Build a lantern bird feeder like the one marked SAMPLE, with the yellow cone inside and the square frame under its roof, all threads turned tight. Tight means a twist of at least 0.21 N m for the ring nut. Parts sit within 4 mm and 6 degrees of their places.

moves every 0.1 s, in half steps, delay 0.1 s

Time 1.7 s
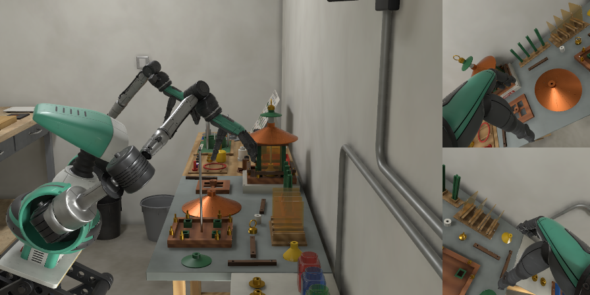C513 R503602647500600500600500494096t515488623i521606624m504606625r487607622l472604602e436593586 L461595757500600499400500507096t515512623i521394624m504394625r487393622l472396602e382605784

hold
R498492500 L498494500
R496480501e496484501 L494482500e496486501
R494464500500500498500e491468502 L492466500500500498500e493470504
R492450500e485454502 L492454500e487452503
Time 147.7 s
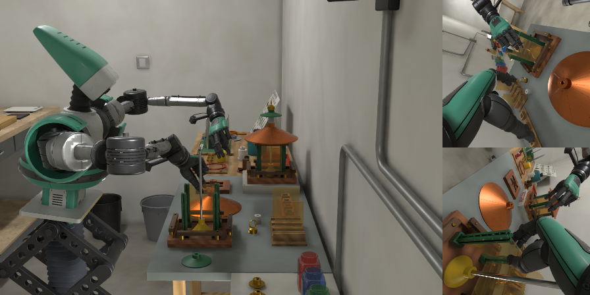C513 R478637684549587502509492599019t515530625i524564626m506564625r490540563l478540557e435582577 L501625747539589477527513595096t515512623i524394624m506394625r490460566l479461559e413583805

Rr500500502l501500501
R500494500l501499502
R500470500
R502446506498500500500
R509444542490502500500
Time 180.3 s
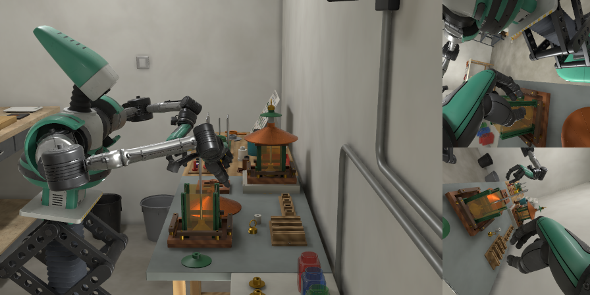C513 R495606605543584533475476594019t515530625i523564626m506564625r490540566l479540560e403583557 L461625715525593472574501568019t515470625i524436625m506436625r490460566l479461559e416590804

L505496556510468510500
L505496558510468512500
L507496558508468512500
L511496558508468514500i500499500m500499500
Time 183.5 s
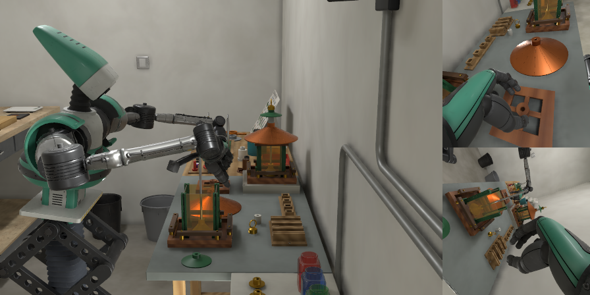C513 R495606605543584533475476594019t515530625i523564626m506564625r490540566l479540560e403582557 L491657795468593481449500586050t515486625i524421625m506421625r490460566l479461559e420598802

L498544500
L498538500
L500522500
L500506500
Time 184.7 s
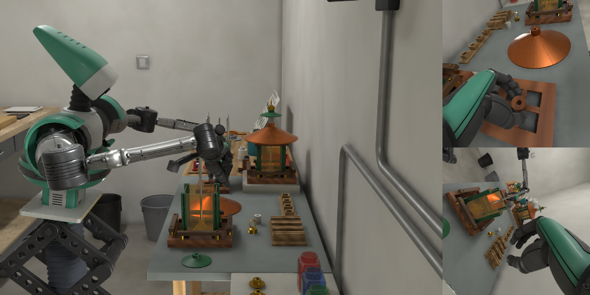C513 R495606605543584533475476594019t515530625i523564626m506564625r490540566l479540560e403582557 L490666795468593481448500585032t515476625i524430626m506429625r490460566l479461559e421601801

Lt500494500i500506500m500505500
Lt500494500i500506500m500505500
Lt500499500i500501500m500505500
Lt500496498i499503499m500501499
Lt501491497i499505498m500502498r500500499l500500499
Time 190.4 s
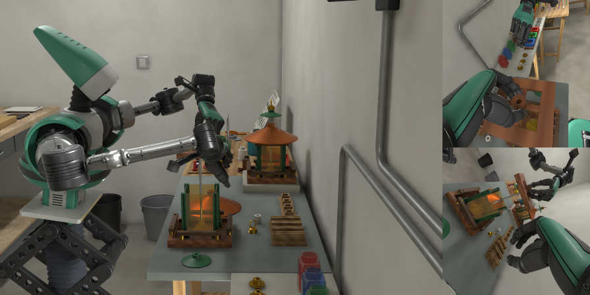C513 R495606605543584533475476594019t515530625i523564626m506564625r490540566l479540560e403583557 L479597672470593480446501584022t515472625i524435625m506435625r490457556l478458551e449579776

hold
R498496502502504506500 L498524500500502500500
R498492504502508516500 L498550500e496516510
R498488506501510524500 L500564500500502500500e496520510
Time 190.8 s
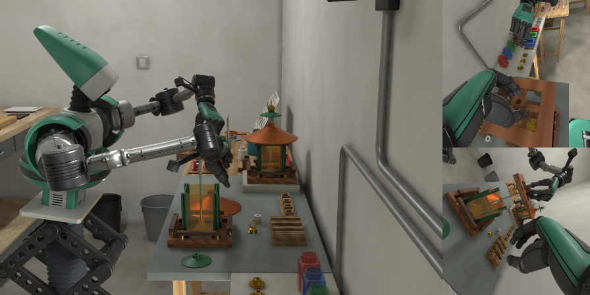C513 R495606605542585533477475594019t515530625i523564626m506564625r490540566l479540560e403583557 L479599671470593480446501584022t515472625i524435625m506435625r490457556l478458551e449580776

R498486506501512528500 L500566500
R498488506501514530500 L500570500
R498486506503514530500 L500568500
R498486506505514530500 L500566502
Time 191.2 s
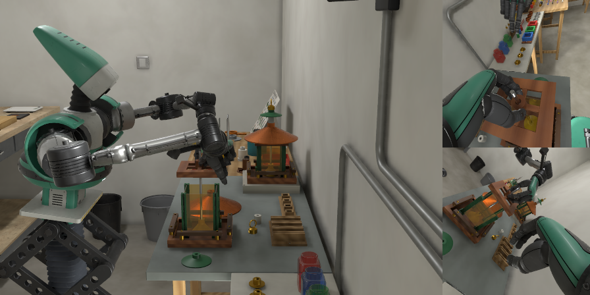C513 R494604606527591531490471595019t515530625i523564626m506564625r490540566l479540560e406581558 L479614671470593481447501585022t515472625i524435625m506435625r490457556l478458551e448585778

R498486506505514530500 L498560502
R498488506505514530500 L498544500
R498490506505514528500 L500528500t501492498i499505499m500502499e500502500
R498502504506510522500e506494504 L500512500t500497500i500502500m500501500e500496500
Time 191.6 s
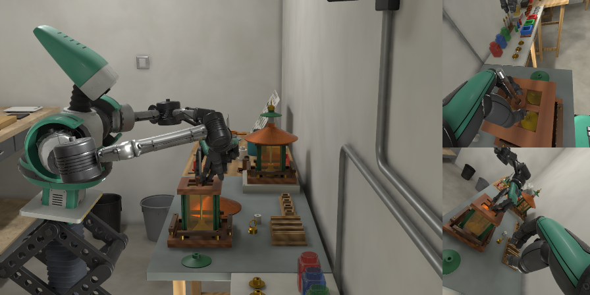C513 R493601608509594532508467594019t515530625i523564626m506564625r490540566l479540560e410579560 L479627672470593481447501585022t515472625i524435625m506435625r490457556l478458551e448591779

R500514502504506514500 Lt500501500i500499500m500499500
R500512502502504506500 Lt500501500i500499500m500499500
Lt500502500i500498500m500498500
Lt500502500i500498500m500497500
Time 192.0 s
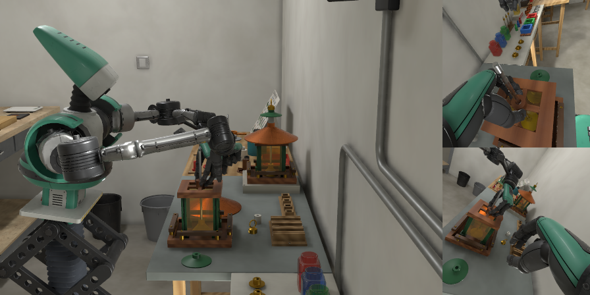C513 R493603609499594534517466593019t515530625i523564626m506564625r490540566l479540560e411579560 L479628672470593481447501585025t514474625i524434626m506434625r490457556l478458551e448591779

Lt500506500i500494500m500494500r500501501l500501501
Lt500509499i500490499m500490500r500502504l501503503
L500500500502502500500l501502505
Li500495500r500501507l500501503
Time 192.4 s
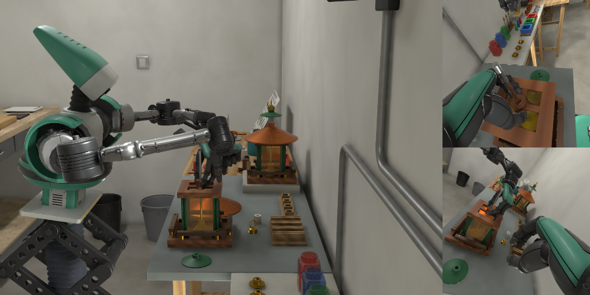C513 R493603609499594534517466593019t515530625i523564626m506564625r490540566l479540560e411579560 L479628672470593481447501585037t514479625i524427626m506427625r490458558l478459552e448591779

L498498500500500500500t501502500m501499500l500499504
L498498500r500500504l500500503
L502496502r500500502
L516476508l500500502
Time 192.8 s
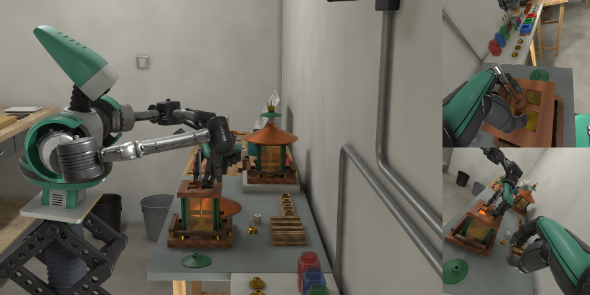C513 R493603609499594534517466593019t515530625i523564626m506564625r490540566l479540560e411579560 L479628672470593481448500585047t515484624i524422626m506423625r490459564l478460557e448591779

L530456521r500500501l500500501
L537448541
L541452561m500499501l501501501
L528486583
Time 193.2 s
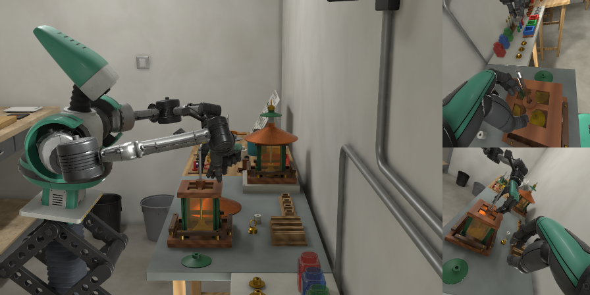C513 R493603608499594534517466593019t515530625i523564626m506564625r490540566l479540560e411579560 L484621676470593481448500585047t515484624i524422626m507423625r490460566l478460559e447589780

L510524594t500501500i500499500m500499500e453510555
L502542600
R498498500 L502544600m500499500
L500546598502502500500
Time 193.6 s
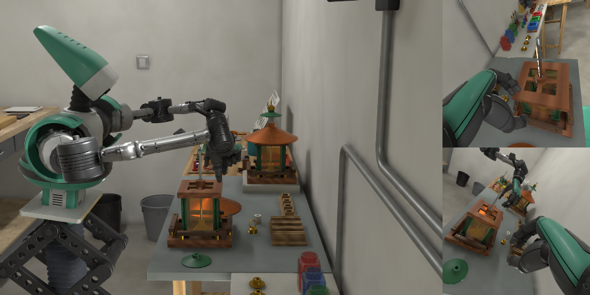C513 R493603609499594534517466593019t515530625i523564626m506564625r490540566l479540560e411579560 L488623696470593481447501585048t515485624i524422626m507422625r490460566l479461559e438590790

L500546598t500501500i499499500m500499500
L502544598
L502544598t500502500i500498500m500499500
L500548596
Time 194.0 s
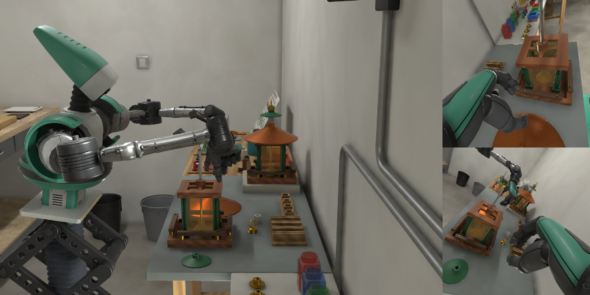C513 R493603608499594534517466593019t515530625i523564626m506564625r490540566l479540560e411579560 L488633718470594481448500585050t515485624i523421626m507421625r490460566l479461559e426594799

L500554586
L501558558e480500510
L501554528
L502532510
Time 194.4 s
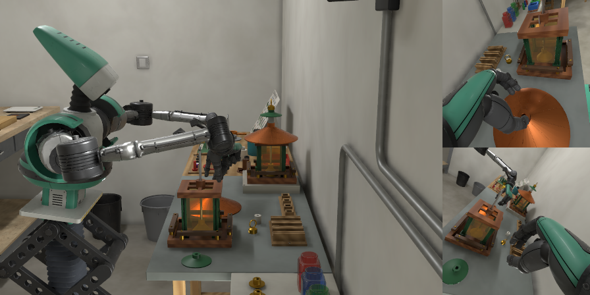C513 R492603609499594534517466593019t515530625i523564626m506564625r490540566l479540560e411579560 L488645736470593481448500585052t515487624i524420626m507420625r490460566l479461559e418595803

hold
L500500500
hold
L500502500
R500500500 L500520500502500498500
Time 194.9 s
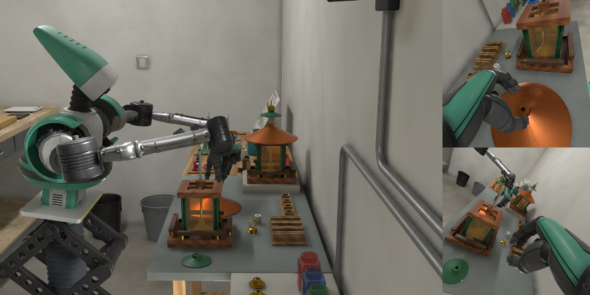C513 R492603608499594534517466593019t515530625i523564626m506564625r490540566l479540560e411579560 L488649737470594482448500585052t515487624i524420626m507420625r490460566l479461559e417595803

L500540500
L498544500
L500538500
L500524500
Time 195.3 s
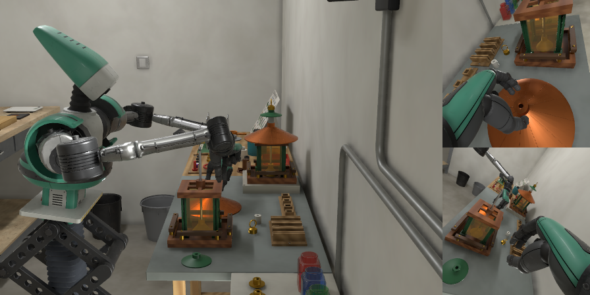C513 R493603608499594534517466593019t515530625i523564626m506564625r490540566l479540560e411579560 L488656737470594483448499585052t515487624i524420626m507420625r490460566l479461559e418597803

hold
hold
Lt500497500i500503500m500503500
Lt500495500i500505500m500505500
Lt500495500i500505500m500505500
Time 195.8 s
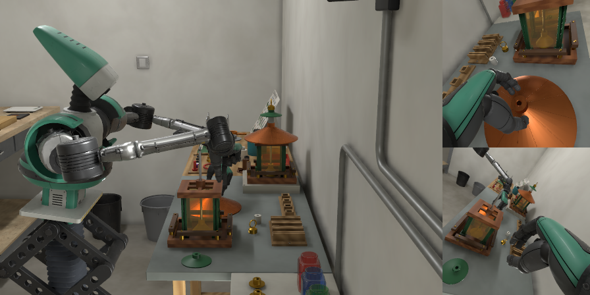C513 R493603608499594534517466593019t515530625i523564626m506564625r490540566l479540560e411579560 L488659737471594483448499585051t515486624i524420626m507421625r490460566l479461559e418598803

Lt500495500i500505500m500505500
Lt500496500i500506500m500505500
Lt500496500i500506500m500505500
Lt500497500i500506500m500505500
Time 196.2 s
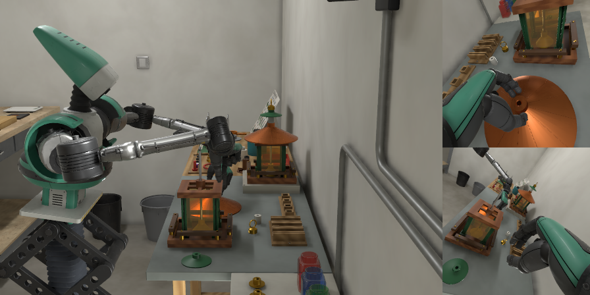C513 R493603608499594534517466593019t515530625i523564626m506564625r490540566l479540560e411579560 L488659737471594483448499585038t515480624i524427626m507427625r490460566l479461559e418598803

Lt500496500i500506500m500505500
Lt500496500i500506500m500505500
Lt500496500i500506500m500505500
Lt500501500i500506500m500506500
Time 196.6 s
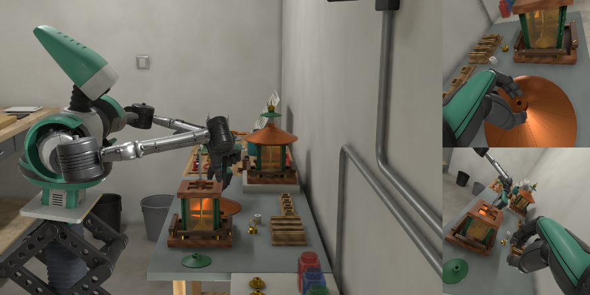C513 R493603608499594534517466593019t515530625i523564626m506564625r490540566l479540560e411579560 L488659737471594483448499585028t515477624i524435626m507434625r490460566l479461559e418597803

Lt500498499i499502499m500502499
Lt500492498i499503498m499502498r500500499l500500499
Lt501486497i499503498m499502498r500500497l500500497
L500494500i499504499l501500497
L500474500t501489498i499505499m500503499r500500497
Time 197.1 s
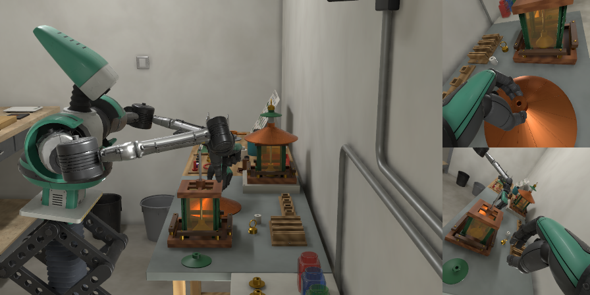C513 R493603608499594534517466593019t515530625i523564626m506564625r490540566l479540560e411579560 L488659737471594483448499585025t515476624i524436625m506436625r490460565l479461558e418598803

L500448500t501491499i499506499m500504499r500500497l501499498
L498430500i499507498l500500498
L498422500r500500497l500500498
L498420498r500500497l500500498
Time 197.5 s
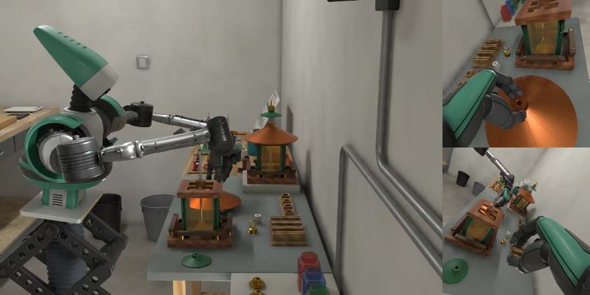C513 R493603608499594534517466593019t515530625i523564626m506564625r490540566l479540560e411579560 L488650737471594483448500585024t515475624i524436626m506436625r490460561l479460555e417595804

L500420498
L498420498t502490498m500503499r499499497l500499498
L498420496
L496420494e510480496
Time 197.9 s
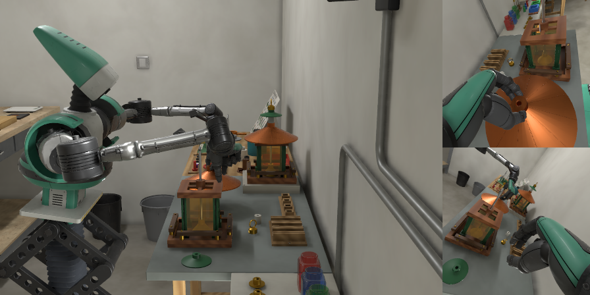C513 R493603608499594534517466593019t515530625i523564626m506564625r490540566l479540560e411579560 L488633737471594482448500585024t514476625i523436625m506437625r490460558l479460553e417592804

L496422492r500499499l500499499e510478496
L494422486
L494422478
L491416462t501490498r500498499
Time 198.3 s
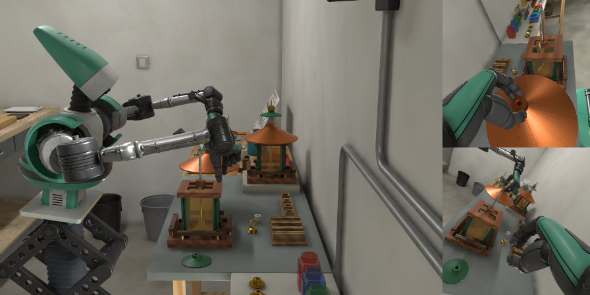C513 R493603608499594534517466593019t515530625i523564626m506564625r490540566l479540560e411579560 L487615735471594483448500585024t515476625i524436625m506436625r490458557l478459551e419589803

L487414448
L487416440
L487418438
L487420434
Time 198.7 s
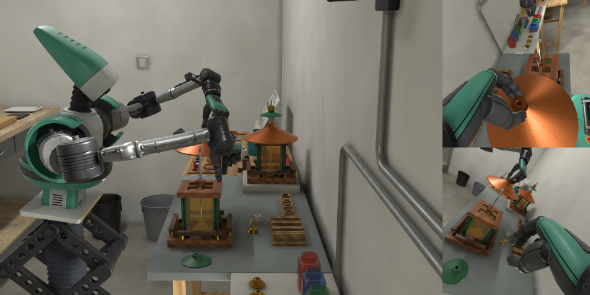C513 R493603608499594534517466593019t515530625i523564626m506564625r490540566l479540560e411579560 L485597724471594483448500585024t514476624i523436625m506436625r490457556l478459551e426585799

L488422432e541464465
L488426428e543462459
L488430424e541460455
L490436420
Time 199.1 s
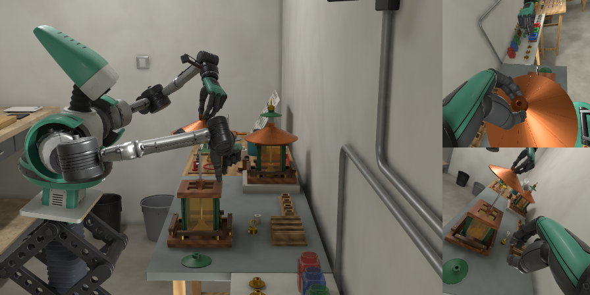C513 R493603609499594534517466593019t515530625i523564626m506564625r490540566l479540560e411579560 L483580709471594483448499585024t514476624i524436625m506436625r490457556l478459551e436577791

L490434418
L490442416
L490444414498500500500
L492450410e526456433
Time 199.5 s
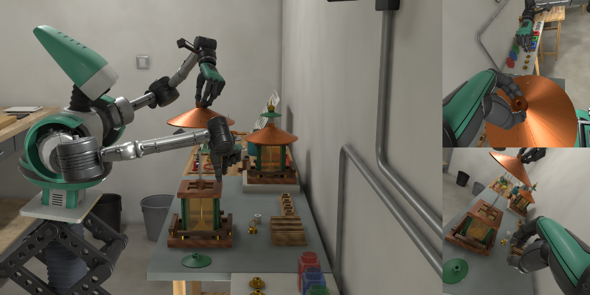C513 R493603608499594534517466593019t515530625i523564626m506564625r490540566l479540560e411579560 L481567691470594483448499585024t514476624i523436625m506436625r490457556l478459551e445569778

L492464412e519458434
L493512436
L499568464
L502594486
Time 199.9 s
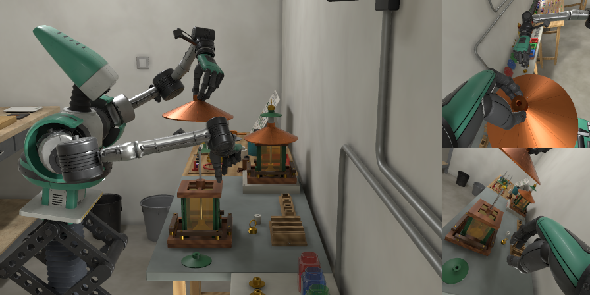C513 R492603608499594534517466593019t515530625i523564626m506564625r490540566l479540560e411579560 L480562673470594483448499586024t514476624i524437625m506436625r490457556l478459551e450562766

L502598498e501544530
L500584500e497532524
L498560500
L498530500
